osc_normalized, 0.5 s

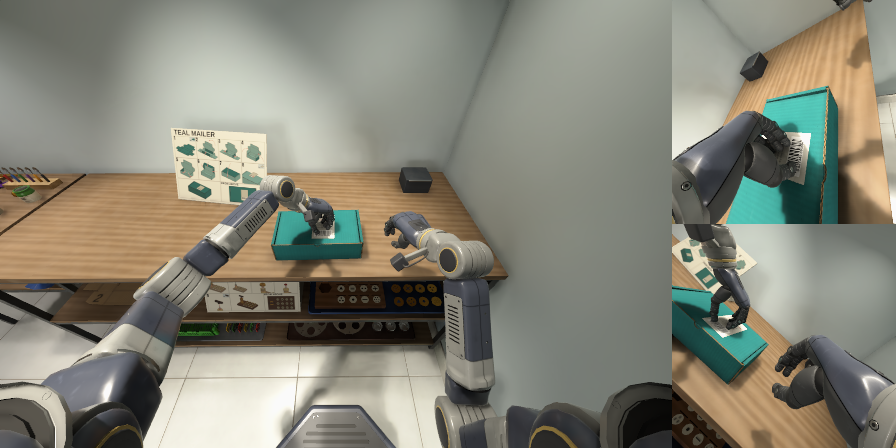R 530 -157 177, 40 12 -91, 87 26 42, 16, tips 15 31 124, 24 62 126, 7 62 126, -10 41 66, -21 39 60. L 640 47 98, 1 -1 -100, -60 80 -1, 24, tips 15 -28 124, 21 -66 125, 5 -66 125, -12 -67 122, -27 -69 109. Base. Head 0 45. Camera 115 0 641, 71 0 -70, 0 -100 0

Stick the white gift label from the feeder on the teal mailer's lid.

[-0.002, 0.000, 0.004, 0.000, 0.000, 0.000, 0.66, 0.000, 0.000, 0.000, 0.000, 0.000, 0.000, 0.000, 0.000, 0.000, 0.000, 0.000, 0.000, 0.000, 0.000, 0.000, -0.010, 0.015, 0.162, 0.000, 0.000, 0.000, 0.47, -0.005, -0.003, 0.006, 0.000, 0.000, 0.000, -0.007, -0.002, 0.005, 0.000, 0.000, 0.000, 0.000, 0.000, 0.000, 0.000, 0.000, 0.000, 0.000, 0.000]
